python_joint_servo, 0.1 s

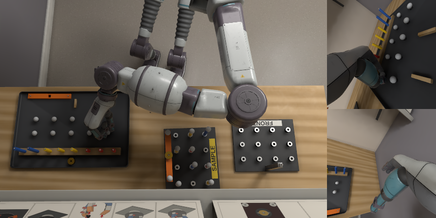R joints 120 64 -43 99 -112 103 -146, 735 -474 316, 0 0 -100, 98 -20 0, 119, tips 21 -14 152, 30 130 154, 6 130 155. L joints 129 28 -95 122 42 -91 62, 700 -28 31, 26 34 -90, -90 43 -10, 2, tips 21 -42 153, 24 -75 155, 9 -54 90. Torso joints 283. Camera 854 236 1154, -26 -7 -96, -29 96 0
right.servo_j([2.094, 1.124, -0.745, 1.732, -1.960, 1.796, -2.546])
right.gripper.move(0.119)
right.move_thumb(0.021, -0.014, 0.152)
right.move_index(0.030, 0.130, 0.154)
right.move_middle(0.006, 0.130, 0.155)
left.servo_j([2.253, 0.492, -1.650, 2.125, 0.739, -1.580, 1.080])
left.gripper.move(0.002)
left.move_thumb(0.021, -0.042, 0.153)
left.move_index(0.024, -0.075, 0.155)
left.move_middle(0.009, -0.054, 0.090)
torso.move(0.283)

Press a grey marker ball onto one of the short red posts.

left.servo_j([2.272, 0.496, -1.624, 2.123, 0.770, -1.589, 1.060])
left.gripper.move(0.000)
left.move_thumb(0.022, -0.051, 0.150)
left.move_index(0.026, -0.065, 0.152)
left.move_middle(0.009, -0.054, 0.086)
